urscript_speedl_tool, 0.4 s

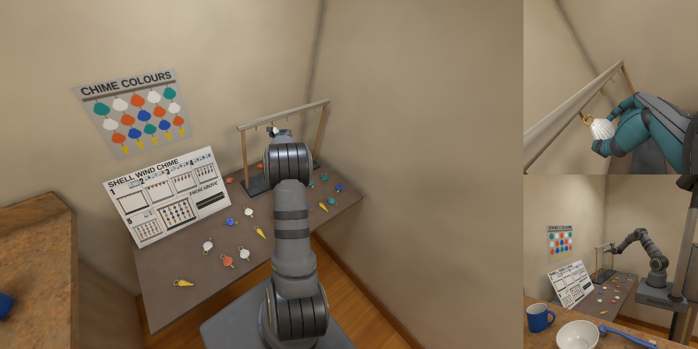R 63 502 761, -47 32 83, 87 1 49, 24, tips 13 11 104, 13 60 105, 5 37 58. Base. Head -34 45. Camera 824, 0 71 71, 100 0 0

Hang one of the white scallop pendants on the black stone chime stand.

speedl(in_tool([-0.008, -0.001, 0.042, -0.01, 0.11, 0.01]), a=5)
rq_move(224)
set_thumb([0.000, 0.000, 0.000])
set_index([0.000, 0.000, 0.000])
set_middle([0.000, 0.000, 0.000])
set_base([0.000, 0.000, 0.000])
set_head([0.00, 0.00])
